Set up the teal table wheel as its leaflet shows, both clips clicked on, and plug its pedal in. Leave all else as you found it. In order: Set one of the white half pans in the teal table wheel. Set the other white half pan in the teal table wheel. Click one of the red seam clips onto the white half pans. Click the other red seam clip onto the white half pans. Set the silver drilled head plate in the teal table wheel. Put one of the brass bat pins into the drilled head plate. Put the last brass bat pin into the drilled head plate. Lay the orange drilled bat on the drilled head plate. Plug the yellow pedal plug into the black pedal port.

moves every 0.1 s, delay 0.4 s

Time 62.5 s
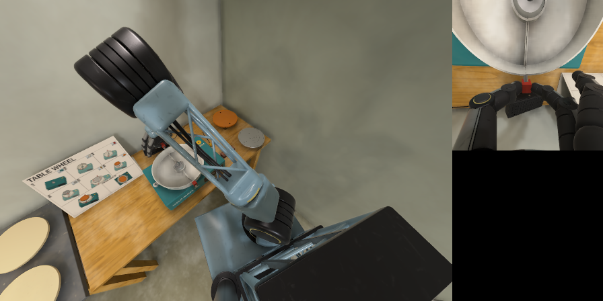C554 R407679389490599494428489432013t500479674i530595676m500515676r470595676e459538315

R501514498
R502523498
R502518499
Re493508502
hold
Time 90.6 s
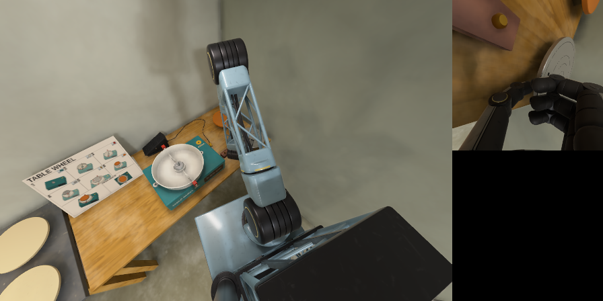C554 R540721412533570564532429562000t500500676i530514633m500515633r470514632e504558375

R505500509505500498500
R504500509505500498500
R504500509505500497500
R504501508504500497500
R503500508504500498500
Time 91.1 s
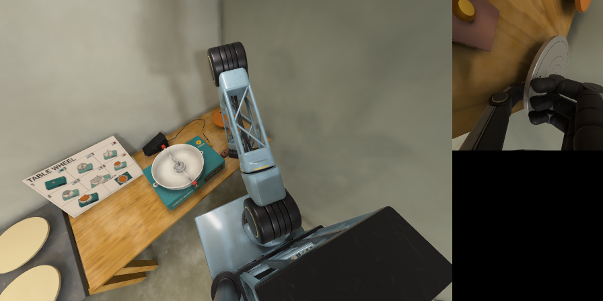C554 R544721418535565567530424558000t500500676i530514633m500515633r470514632e504561377

R503500506503500499500
R503501504502500499500
hold
hold
R500500500
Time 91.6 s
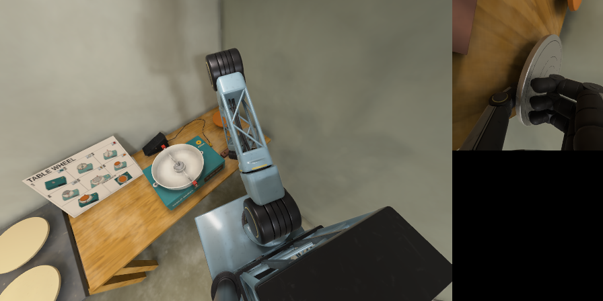C554 R546721423537558572526419552000t500500676i530514633m500515633r470514632e502567379

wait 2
R500500500502500499500
R500499500503500498500t500499500
R500498500505500498500
R501497500507500497500
R500496500506500497500
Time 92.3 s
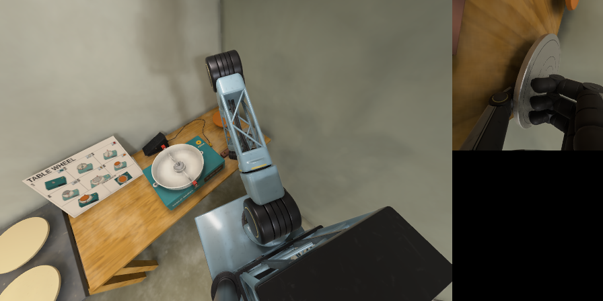C554 R547721424538556574526417550000t500500676i530514632m500515633r470514632e502568380

R499496500505500497500t500501500
R500495500504500498500
R501496500504500498500t500504498
R500495499503500498500t500505498
R499496499503500498500t500506497
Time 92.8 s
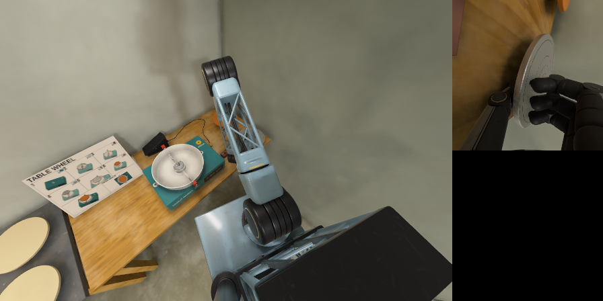C554 R547719424540548578522412542000t500497677i530515632m500515633r470514632e498573381

R499495499503500499500t500507497
R500495499503500499500t500508496
R500495500503500499500t500509495
R500495499503500498500t500511494
R500493499t500513494m500499499r500499499
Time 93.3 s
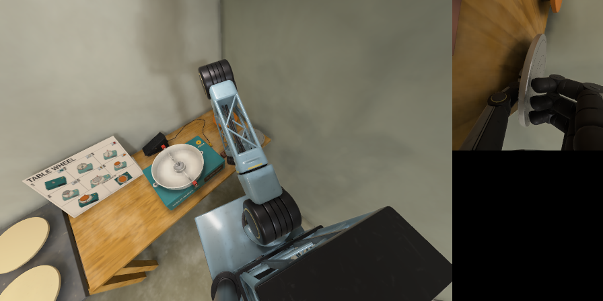C554 R546717424542542581519409537000t500496678i530515633m500515633r470515633e495576381

R500492499502500499500t500514493i500499499
R500490500503500499500i500498499m500498499r500498499
R500489500t500517492
R500488500t500518491
R500487499502500499500t500519490i500498498m500498498
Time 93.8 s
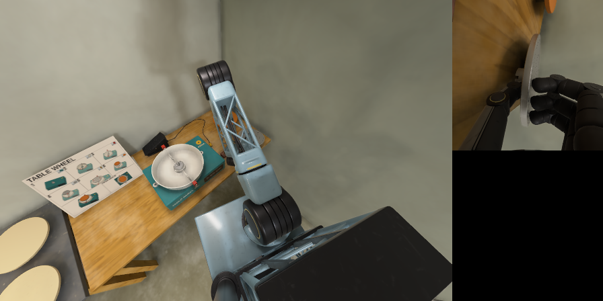C554 R547715423542538582517408534000t500492679i530515633m500515633r470515633e493577381

R500487499t500520490i500497498m500497498r500497498
R499487500t500521489
R500490500502500499500t500526487e502495498
R500494499t500527486
R500496499t500524487
